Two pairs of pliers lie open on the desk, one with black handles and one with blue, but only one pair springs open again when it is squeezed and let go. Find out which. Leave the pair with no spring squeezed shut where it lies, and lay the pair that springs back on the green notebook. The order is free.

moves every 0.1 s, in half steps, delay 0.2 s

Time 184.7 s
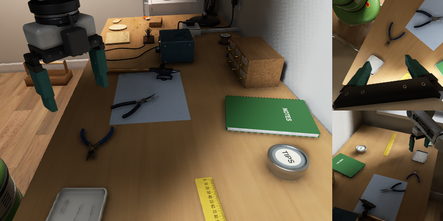C534 R458559352500600500567500574094e403511412

hold
R502502508500492500500
R505508523500482500500
R511516549500464500500
R517526576500446500500
R519536594500434500500
R521542602500430500500e451520503
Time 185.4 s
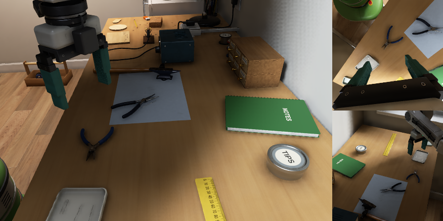C534 R460562361500600500547500588094e397513413

R521548602500430500500e459520501
R521554600502430500500
R521562594502430500500
R520570588502430500500
R517576576500432500500
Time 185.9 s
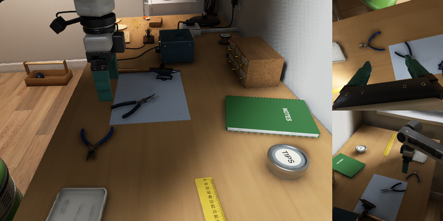C534 R465574384500600500492500600094e388519413

R514578560500434500500e498544490
R509564539502448500500e500534492
R504540520502468500500e499522494
R502518508502484498500
R500506502
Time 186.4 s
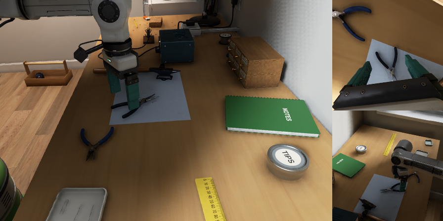C534 R469593400499600500440500580094e387531411

hold
hold
hold
R500500500500500500489
R497502497
R494506493
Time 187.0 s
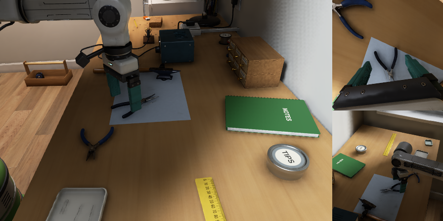C534 R469593401500600500438500578094e387531411

R494508493
R494508493
R497508495
R498510498
R500510500
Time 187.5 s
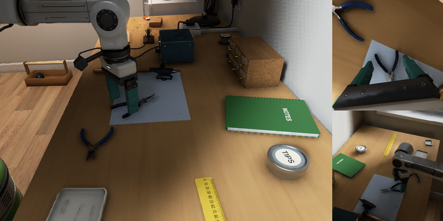C534 R467595399500600500438500578083e386533410

R500510500
R500510500
R500510500
R500510500
R500510500
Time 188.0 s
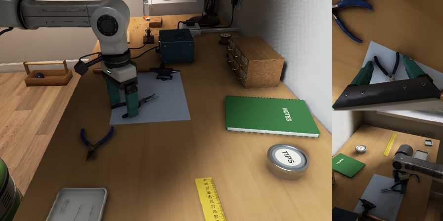C534 R467598399500600500438500578083e385534410

R500510500
R500500500
hold
hold
hold
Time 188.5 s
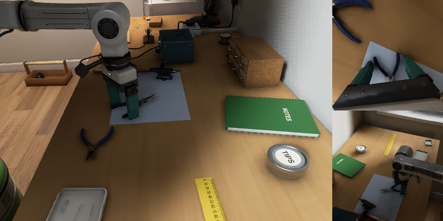C534 R467599399500600500438500578083e386535410

hold
hold
hold
R500498500
R500496500500500500490
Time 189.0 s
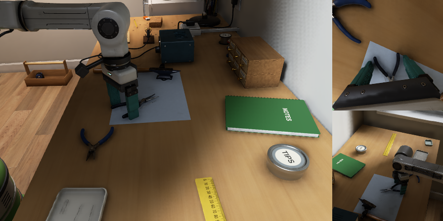C534 R467599399500600500438500578083e386535410

R500496500500500500490
R500498500500500500460
R500498500500500500460
R500500500500500500460
R500500500500500500460
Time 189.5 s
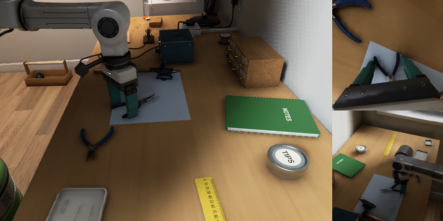C534 R467599399500600500438500578071e386535410

R500500500500500500490
R500498500500500500490
R500498500500500500490
R500500500500500500490
R500500500500500500460
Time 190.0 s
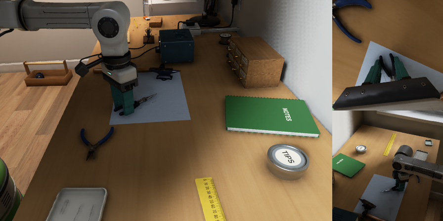C534 R468599399500600500438500578042e386535410

R500500500500500500490
R500500500500500500490
R500500500500500500490
hold
hold
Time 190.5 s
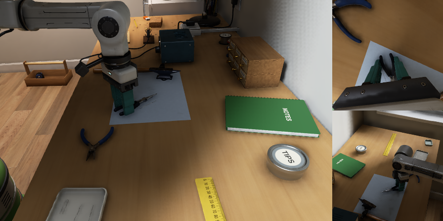C534 R468599399500600500438500578037e386535410

hold
hold
R500500500500500500540
R500500500500500500540
R500500500500500500540
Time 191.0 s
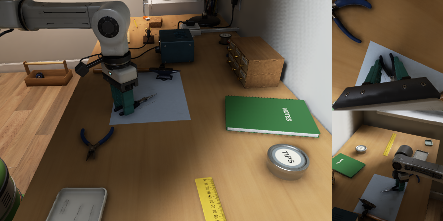C534 R468599399500600500438500578037e386535410

R500500500500500500540
R500500500500500500540
R500500498500500500538
hold
hold
hold
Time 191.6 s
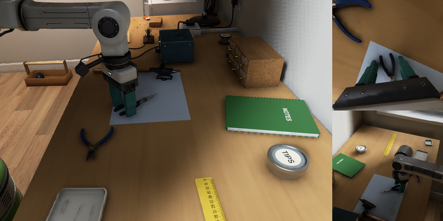C534 R468599399500600500438500578062e386535410

hold
hold
hold
R500486500500500500512
R498470498
R490450484500488500500
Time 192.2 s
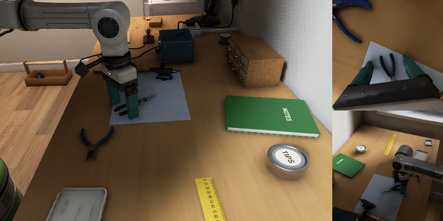C534 R468599399500600500438500578082e386535410

R482442465500474500500
R471454443500454500500e484494502
R461474427500438500500e481510496
R457492417500430500500e481528490
R459504419498428500500e483536487
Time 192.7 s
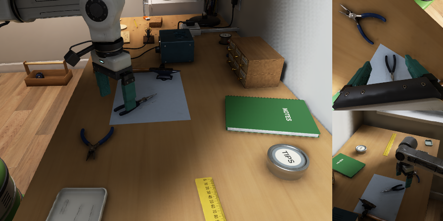C534 R464588392500600500425500566094e383532411

R464522430498428500500e491528488
R472536447498434502500e492518494
R485534469500452500500e494516493
R493522487500472500500e496516493
R497510497500488500500e497510497
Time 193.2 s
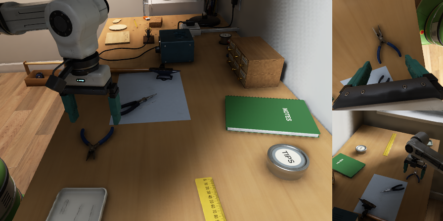C534 R454591374500600500400500510094e379538408

R500504500e500502500
hold
hold
hold
R502506500498500500500
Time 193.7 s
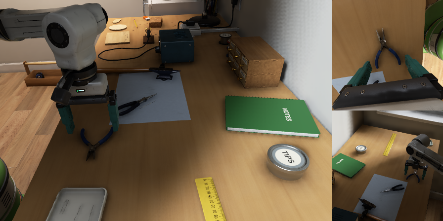C534 R453594372500600500400500497094e379540408

R504514499
R502520500
R500520498500500500464
R500516500
R500510500
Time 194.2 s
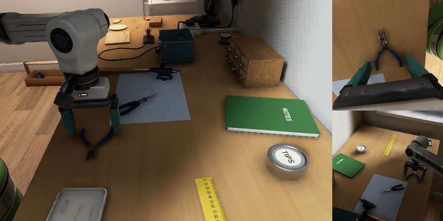C534 R454597372500600499400500497094e379542407

hold
hold
R500500500500500500460
R500500500500500500490
R500500500500500500490
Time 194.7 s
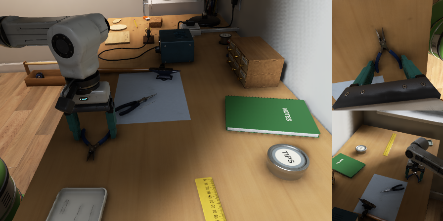C534 R454599372500600499400500497066e378543406

R500500500500500500490
R500498500500500500490
R500498500500500500490
R500500500500500500490
R500500500500500500490
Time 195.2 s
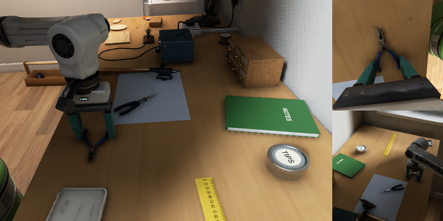C534 R454599372500600499400500497059e379543406

R500500500500500500490
R500498500500500500490
R500500500500500500490
R500500500500500500490
R500500500500500500490
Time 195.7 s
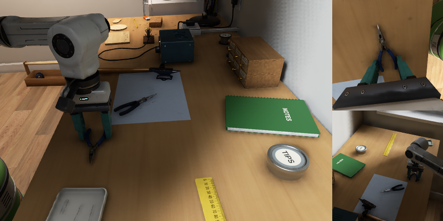C534 R454599372500600499400500497051e379543406

R500498500500500500490
hold
hold
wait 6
R506480501
R519460502500498498500
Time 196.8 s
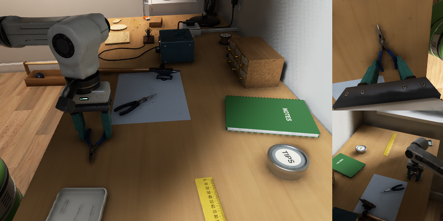C534 R454599372500600499400500497050e379543406

R545438508500494498500
R571428513498486498500e572466512
R596442515494476499500e588472507
R611468518491468498500e592484498
R617488521491464498500e592492489
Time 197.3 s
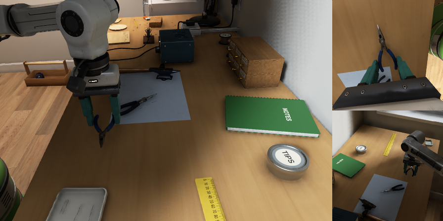C534 R462588374500600499400500492050e387538408

R619496520493462495500
R621500520493460495500
R621502520493460495500
R620502522495462495500e586488470
R620502522494462493500e585484467
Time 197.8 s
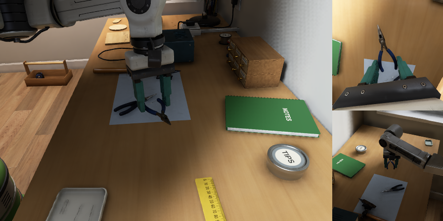C534 R493583378503600491408500461050e412536405

R620500522494462493500e585484460
R620502522494460493500e588480453
R620506522496460491500e589474449
R618514523496462491500
R605528521498464490500
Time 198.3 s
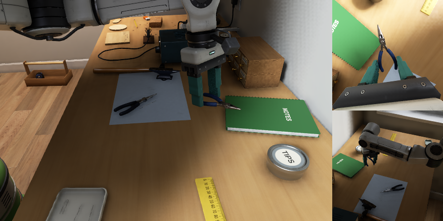C534 R524583383510599487427499432050e435532395

R588540517498466492500
R556538514499474494500
R526526508501484496500
R508512506
R503504503
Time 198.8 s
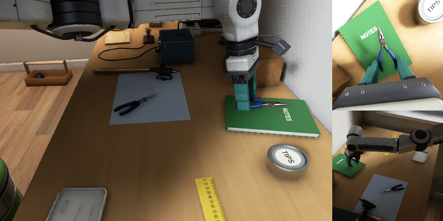C534 R549591387520597488451499413050e456527377

hold
hold
hold
R500508500
R500518500498500500500
R500518500
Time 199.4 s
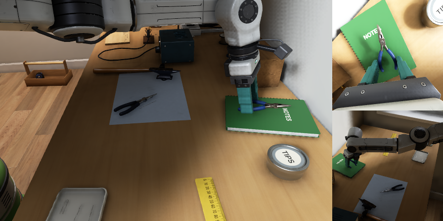C534 R549592388521597489453501412050e456528376

R500512500
hold
hold
hold
R498500500500500498540
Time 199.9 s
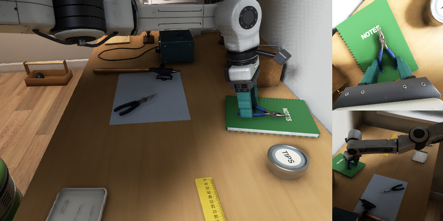C534 R549595388521597489453500412050e458528374

R498500500500500500540
R498500500500500500540
R500500500500500500540
R500500502500500500538
hold
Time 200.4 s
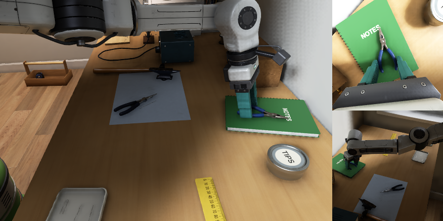C534 R549595388521597488453500412056e457529375

R500500500
hold
hold
hold
R500496500
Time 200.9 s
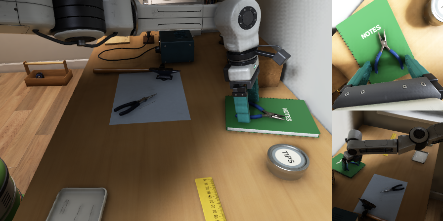C534 R549595388521597489453500412094e457529375

R500482500
R500462500
R500436500
R500414500
R500400500
R498404500
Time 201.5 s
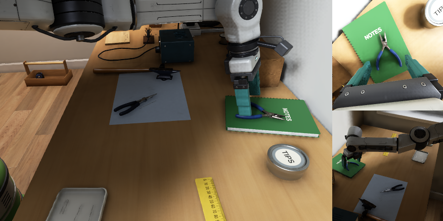C534 R549588388521597488453500412094e456526377

R500426498
R500452498
R500478500
hold
hold
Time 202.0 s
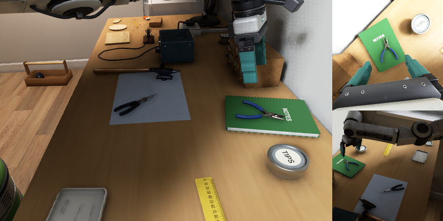C534 R549568388521597489453500412094e455517380

R500500498
hold
hold
hold
hold
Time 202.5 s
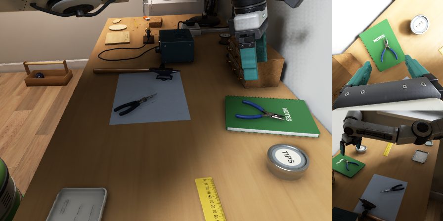C534 R549567388521597488453500412094e456517380

hold
hold
hold
hold
hold
